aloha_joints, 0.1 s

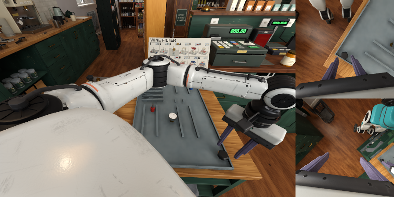R joints 169 54 -141 83 126 -115 17, 360 -421 419, 0 0 -100, 0 100 0, 128. L joints 81 21 -81 88 81 -96 69, 483 69 77, 0 0 -100, -5 100 0, 50. Torso joints 388. Base. Head 54 41. Camera 119 68 505, 44 61 -66, 81 -59 0
[1.416, 0.367, -1.413, 1.541, 1.420, -1.668, 1.209, 0.39, 2.958, 0.940, -2.463, 1.445, 2.199, -2.010, 0.301, 1.00, 0.388, 0.000, 0.000, 0.000, 0.943, 0.721]

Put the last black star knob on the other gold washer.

[1.390, 0.369, -1.425, 1.545, 1.397, -1.646, 1.221, 0.39, 2.957, 0.939, -2.463, 1.444, 2.199, -2.010, 0.301, 1.00, 0.388, 0.000, 0.000, 0.000, 0.942, 0.721]
